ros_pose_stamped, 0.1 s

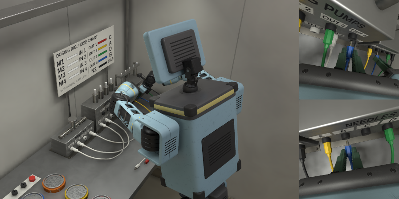R 698 -295 68, 49 14 -86, 30 -95 2, 15. L 643 -120 112, 58 -19 -79, 28 -87 42, 15. Base. Camera -715 1054 1218, 60 -62 -51, -70 -71 4
right_pose: {position: {x: 0.6977, y: -0.2953, z: 0.0682}, orientation: {x: -0.953, y: -0.150, z: -0.260, w: 0.031}}
right_gripper: {position: 0.0152}
left_pose: {position: {x: 0.6427, y: -0.1201, z: 0.1124}, orientation: {x: 0.925, y: 0.200, z: 0.278, w: 0.165}}
left_gripper: {position: 0.0152}
base: {forward: 0.0000, left: 0.0000, turn_left: 0.000}

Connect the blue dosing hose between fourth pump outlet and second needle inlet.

right_pose: {position: {x: 0.7063, y: -0.2919, z: 0.0682}, orientation: {x: -0.953, y: -0.149, z: -0.261, w: 0.031}}
right_gripper: {position: 0.0000}
left_pose: {position: {x: 0.6541, y: -0.1173, z: 0.1124}, orientation: {x: 0.925, y: 0.200, z: 0.279, w: 0.166}}
left_gripper: {position: 0.0002}
